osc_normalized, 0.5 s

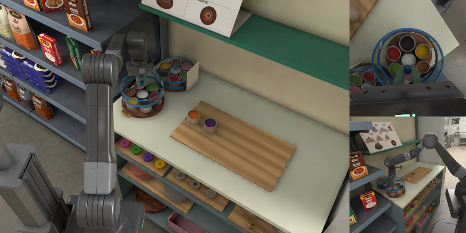R 70 645 129, 1 -1 -100, -91 -40 0, 17. Base. Camera 361 -458 1200, -8 65 -75, 99 12 0

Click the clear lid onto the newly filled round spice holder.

[-0.025, 0.007, -0.036, 0.000, 0.000, 0.000, 0.82, 0.000, 0.000, 0.000]
